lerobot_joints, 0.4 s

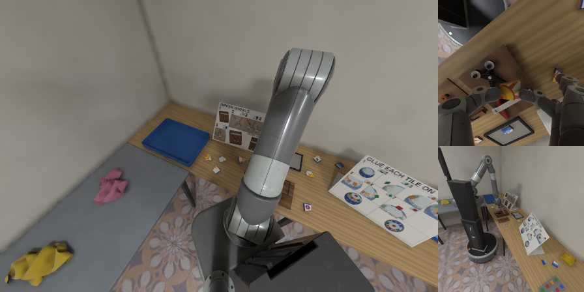R joints 47 31 -2 143 -24 -3 -25, 290 -261 96, 9 -10 -99, 100 4 9, 31, tips 0 -30 158, 30 98 175, 0 24 160, -30 98 175. Torso joints 861. Base. Head -25 53. Camera 8 125 923, 55 -26 -79, -42 -91 0
{"j1.pos": 47.2, "j2.pos": 31.0, "j3.pos": -1.7, "j4.pos": 143.5, "j5.pos": -24.4, "j6.pos": -2.9, "j7.pos": -24.9, "grip.pos": 21, "thumb_x.pos": 0.0, "thumb_y.pos": -30.2, "thumb_z.pos": 158.4, "index_x.pos": 30.3, "index_y.pos": 97.9, "index_z.pos": 174.9, "middle_x.pos": 0.0, "middle_y.pos": 24.4, "middle_z.pos": 160.0, "ring_x.pos": -30.3, "ring_y.pos": 97.9, "ring_z.pos": 174.9, "t1.pos": 861.0, "forward.pos": 0.0, "left.pos": 0.0, "turn_left.pos": 0.0, "pan.pos": -25.0, "tilt.pos": 52.5}

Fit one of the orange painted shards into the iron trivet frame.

{"j1.pos": 46.6, "j2.pos": 32.0, "j3.pos": -12.8, "j4.pos": 142.5, "j5.pos": -29.3, "j6.pos": -13.2, "j7.pos": -32.3, "grip.pos": 11, "thumb_x.pos": 0.0, "thumb_y.pos": -19.6, "thumb_z.pos": 153.7, "index_x.pos": 30.3, "index_y.pos": 95.1, "index_z.pos": 176.4, "middle_x.pos": 0.0, "middle_y.pos": 8.5, "middle_z.pos": 152.7, "ring_x.pos": -30.3, "ring_y.pos": 95.1, "ring_z.pos": 176.4, "t1.pos": 861.1, "forward.pos": 0.0, "left.pos": 0.0, "turn_left.pos": 0.0, "pan.pos": -24.9, "tilt.pos": 52.5}
